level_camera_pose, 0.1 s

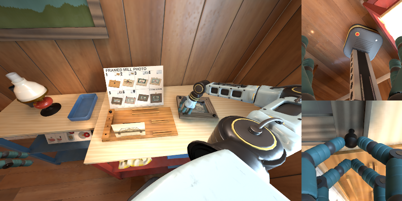R 216 548 423, -25 97 4, -8 2 -100, 14, tips 18 -16 130, 19 14 130, -19 5 131, -19 -7 130. L -426 350 29, 0 100 0, 58 0 82, 112, tips 19 66 131, 19 -66 131, -19 -66 131, -19 66 131. Base. Head -36 46. Camera 618, 0 73 69, 100 0 0
R554637356475597504492502400014t500500500i500500500m500500500r500500500 L393588257500600500558500582112t500500500i500500500m500500500r500500500 B500500500 E500500

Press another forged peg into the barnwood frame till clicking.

R554638356475597504492502400000t500504499i500493497m500492496r500508497
